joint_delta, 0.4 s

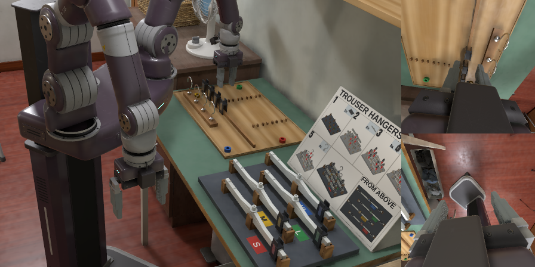R joints 20 4 27 124 0 25 11, 310 -278 211, 0 0 -100, -52 -85 0, 94. L joints 74 20 37 100 1 23 -113, 157 518 137, 0 0 -100, -63 -78 0, 36. Torso joints 768. Base. Camera 780 -980 931, -36 76 -53, 89 46 6

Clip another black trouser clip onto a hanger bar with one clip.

R501500500500500500499500 L495555527472492443507500 B500500500
